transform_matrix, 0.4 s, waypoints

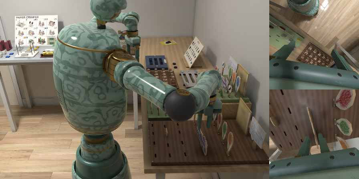R 367 -393 106, 0 0 -100, 91 -42 0, 26. L 320 221 220, 0 0 -100, 0 100 0, 110. Base. Camera -249 -1078 748, 36 81 -47, 91 -42 -2
right matrix: 0.421 0.907 -0.002 0.367 0.907 -0.421 0.000 -0.393 -0.001 -0.002 -1.000 0.106; gripper: 0.026
left matrix: -1.000 0.000 -0.001 0.320 0.000 1.000 0.001 0.221 0.001 0.001 -1.000 0.220; gripper: 0.110
base: 0.000 0.000 0.000

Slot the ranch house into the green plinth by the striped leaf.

right matrix: 0.413 0.911 0.003 0.368 0.911 -0.413 0.006 -0.391 0.006 0.000 -1.000 0.053
left matrix: -1.000 0.000 0.000 0.320 0.000 1.000 0.000 0.222 0.000 0.000 -1.000 0.220
